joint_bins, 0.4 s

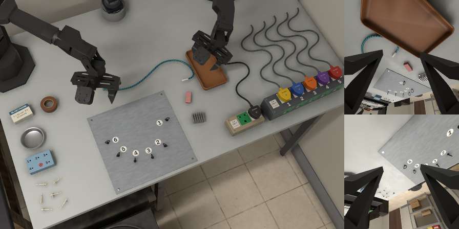R joints 40 10 94 -12 66 83, 420 -221 146, 26 -4 -96, 62 78 14, 66. L joints 34 19 92 13 62 -36, 414 177 85, -2 -24 -97, 91 41 -12, 66. Camera 1040 -347 1359, -35 23 -91, 46 88 5

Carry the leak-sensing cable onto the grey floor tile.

98 125 140 118 108 144 255 133 159 102 151 138 59 255
